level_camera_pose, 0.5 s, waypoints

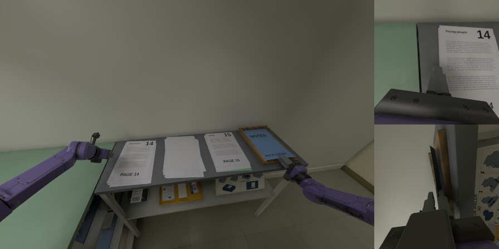R 569 607 484, -11 7 99, 1 100 -7, 13. L -448 578 483, 7 82 57, 99 0 -12, 0. Base. Camera 1510, 0 59 81, 100 0 0
R642652371489507599501600493013 L388645371507582557599500488000 B500500500

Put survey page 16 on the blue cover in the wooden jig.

R643652363488507599501600493013
